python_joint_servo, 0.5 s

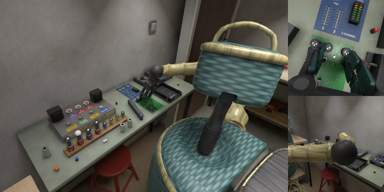R joints 116 62 67 123 85 72 52, 678 -264 40, 32 6 -94, 17 -99 0, 53. Torso joints 484. Base. Camera -89 347 741, 64 -50 -59, -59 -81 5
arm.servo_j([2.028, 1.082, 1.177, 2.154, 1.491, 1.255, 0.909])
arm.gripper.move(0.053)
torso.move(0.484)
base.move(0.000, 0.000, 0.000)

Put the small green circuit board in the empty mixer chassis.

arm.servo_j([2.070, 1.099, 1.192, 2.136, 1.542, 1.289, 0.864])
arm.gripper.move(0.044)
